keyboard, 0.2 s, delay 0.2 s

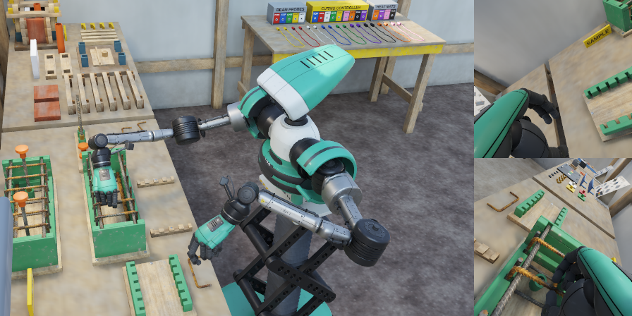R -340 1158 1415, 8 100 2, 30 0 -95, 5, tips 18 32 106, 18 61 108, 6 43 74, -10 41 66, -22 39 59. L -8 1010 1039, 0 100 0, 88 0 47, 41, tips 15 -19 125, 24 -74 125, 6 -74 126, -9 -40 65, -21 -39 60. Base. Camera 1284, 4 55 83, 100 -7 0

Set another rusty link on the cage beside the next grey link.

L> x1
